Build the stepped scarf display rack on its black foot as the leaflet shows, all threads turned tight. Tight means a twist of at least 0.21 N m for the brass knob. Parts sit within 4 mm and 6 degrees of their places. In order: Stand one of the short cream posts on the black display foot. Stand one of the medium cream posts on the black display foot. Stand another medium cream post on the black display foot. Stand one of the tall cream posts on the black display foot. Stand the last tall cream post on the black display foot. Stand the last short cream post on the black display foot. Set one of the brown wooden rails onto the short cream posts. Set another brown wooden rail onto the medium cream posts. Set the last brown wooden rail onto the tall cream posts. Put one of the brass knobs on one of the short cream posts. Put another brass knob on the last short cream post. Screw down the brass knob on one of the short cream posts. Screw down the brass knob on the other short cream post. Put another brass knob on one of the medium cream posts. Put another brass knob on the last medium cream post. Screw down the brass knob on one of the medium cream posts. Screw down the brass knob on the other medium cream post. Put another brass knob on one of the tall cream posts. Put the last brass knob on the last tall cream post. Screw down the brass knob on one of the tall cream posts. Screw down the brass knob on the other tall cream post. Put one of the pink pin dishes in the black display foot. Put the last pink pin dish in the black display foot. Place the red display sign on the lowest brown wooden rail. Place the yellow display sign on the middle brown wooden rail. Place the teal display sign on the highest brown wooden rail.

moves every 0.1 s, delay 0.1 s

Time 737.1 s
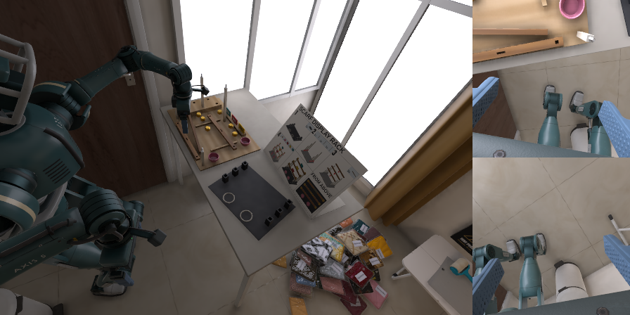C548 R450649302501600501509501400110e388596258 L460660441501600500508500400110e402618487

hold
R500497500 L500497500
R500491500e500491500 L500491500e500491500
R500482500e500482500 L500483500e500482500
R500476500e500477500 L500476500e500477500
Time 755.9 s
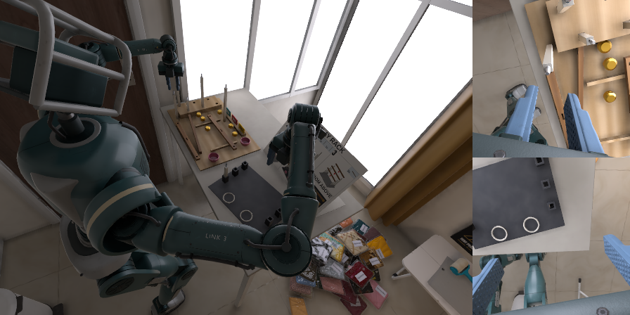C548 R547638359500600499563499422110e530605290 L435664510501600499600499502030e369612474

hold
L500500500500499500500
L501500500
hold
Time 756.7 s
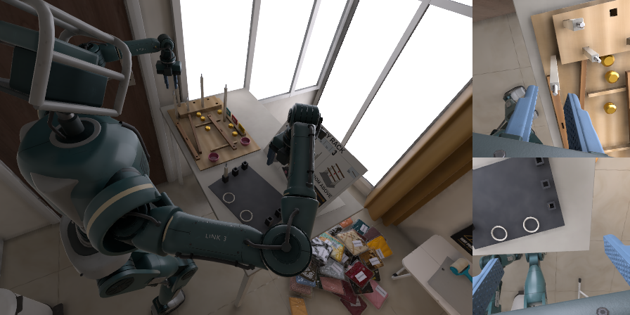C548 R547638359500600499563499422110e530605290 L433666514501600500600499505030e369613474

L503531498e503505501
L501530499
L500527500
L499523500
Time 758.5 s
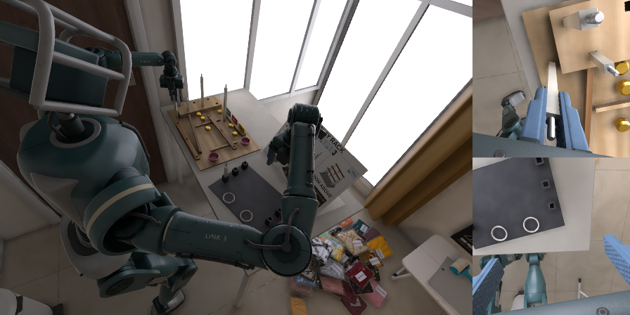C548 R547638359500600499563499422110e530605290 L434681513500600500600500503011e370616475

L521469475500495500500
L529480466500493500500
L534491460499492500500e519492502
L536497458499491500500e523492502
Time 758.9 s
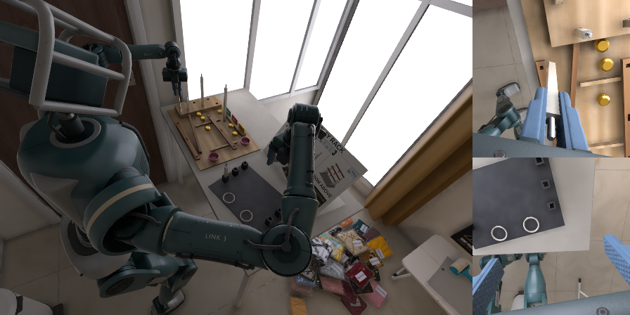C548 R547638359500600499563499422110e530605290 L443668503501600501599499511011e373613475

L536499458500491500500
L536499458500491500500
L536499457499491499500
L536499457499491499500
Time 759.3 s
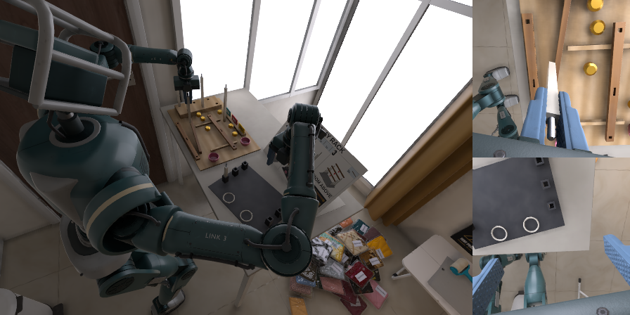C548 R547638359500600499563499422110e530605290 L459667485500600500597500524011e384610476

L536499458500491500500e537493495
L536498458500492500500
L535498458500492500500
L536499458500491499500
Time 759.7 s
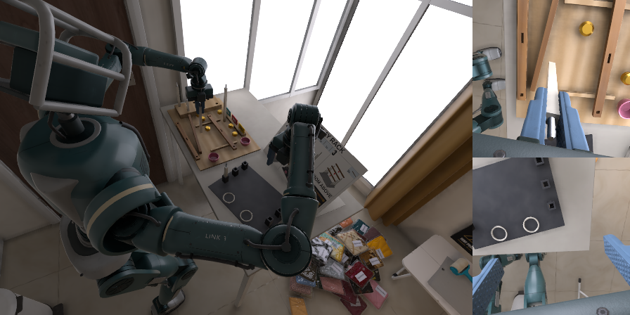C548 R547638359500600499563499422110e530605290 L474667467500600500593500536011e399608474

L536499458500491499500
L536498458500491499500
L536499458500491500500
L536499458500491500500e540496476
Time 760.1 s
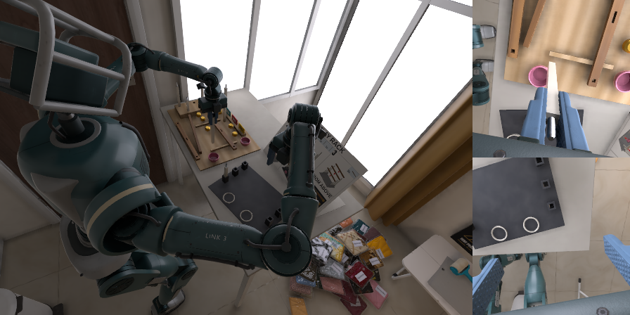C548 R547638359500600499563499422110e530605290 L490667448501600500587500548011e417607468

L536499458500491499500e539496473
L536499458500492499500
L535501459500492499500
L530503465500493499500
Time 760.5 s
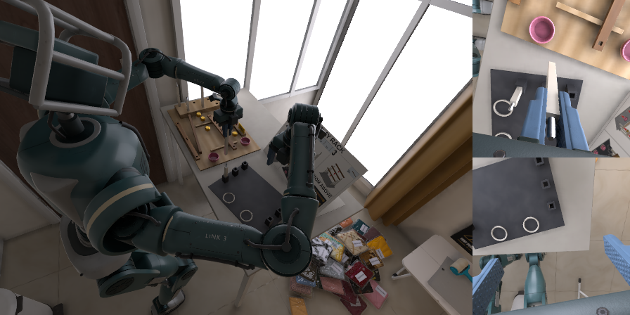C548 R547638359500600499563499422110e530605290 L506666430500600500580500560011e435606456

L522505473500494499500
L512504485
L504502495
hold
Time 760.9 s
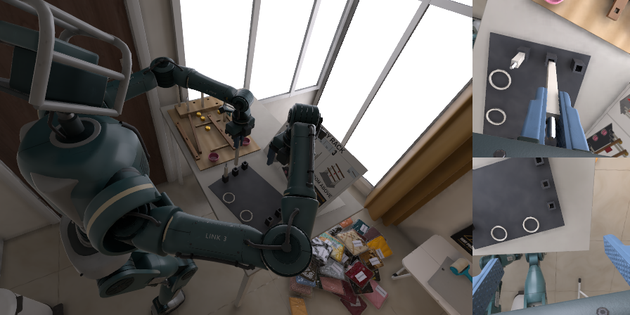C548 R547638359500600499563499422110e530605290 L516668418501600500575500566011e445608446

hold
L500499501
hold
L500503500
L501509499499500500500
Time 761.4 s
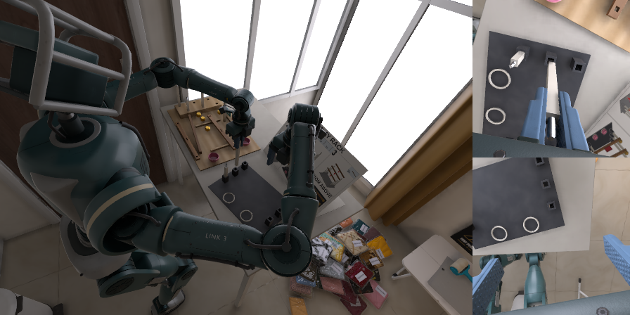C548 R547638359500600499563499422110e530605290 L516668418501600500575499566011e445608446

L501513499
L500511500
L499508501
L499506501
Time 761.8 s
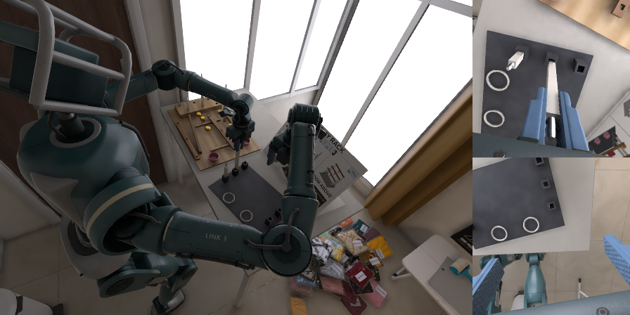C548 R547638359500600499563499422110e530605290 L516673418501600499575500566011e446611446

L499505501
L500505500
L500510500
L500517500
